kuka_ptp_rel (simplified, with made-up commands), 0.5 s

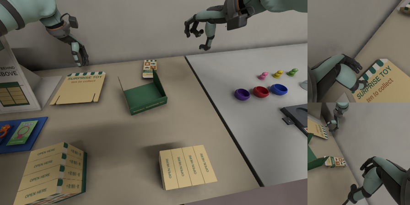R joints 129 71 -84 97 109 -54 37, 666 -102 159, 19 15 -97, 77 60 24, 30, tips 13 10 91, 13 68 91, 6 37 63. L joints 124 65 -97 56 136 -98 53, 696 327 62, -44 -6 -90, -89 -12 44, 31, tips 12 -17 104, 19 -62 106, 4 -60 105. Torso joints 61. Base. Head 3 29. Camera 296 5 328, 61 4 -79, 4 -100 -2

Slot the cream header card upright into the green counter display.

L: PTP_REL {A1 -1.05, A2 0.41, A3 0.24, A4 1.34, A5 -0.96, A6 1.49, A7 -0.41}
L: GRIP(30.2)
L: SET_thumb({thumb_x 0.8, thumb_y -1.5, thumb_z 1.0})
L: SET_index({index_x -1.1, index_y 1.2, index_z 0.0})
